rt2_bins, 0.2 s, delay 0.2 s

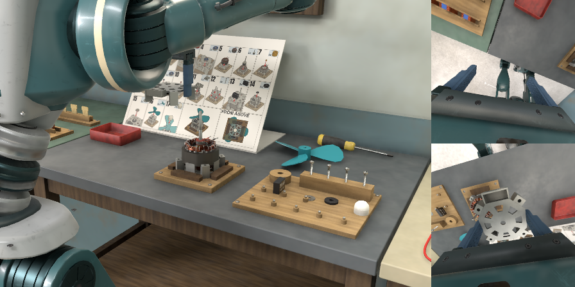R 390 -109 196, 0 -1 -100, 17 99 -1, 86. L 320 200 244, 0 0 -100, 0 -100 0, 110. Base. Camera -601 -594 435, 89 33 -32, 35 -93 1

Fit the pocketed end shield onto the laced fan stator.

0 124 103 127 128 128 128 66 128 128 128 128 128 128 0 128 128 128
